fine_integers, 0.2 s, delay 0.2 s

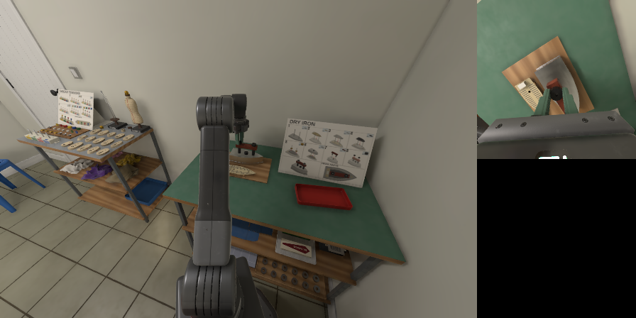R 677 -257 138, 0 0 -100, 53 -85 0, 23. Camera -84 -26 603, 77 -23 -60, -28 -96 0
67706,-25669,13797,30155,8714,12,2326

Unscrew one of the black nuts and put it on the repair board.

67752,-25645,13801,23487,20893,-8,37
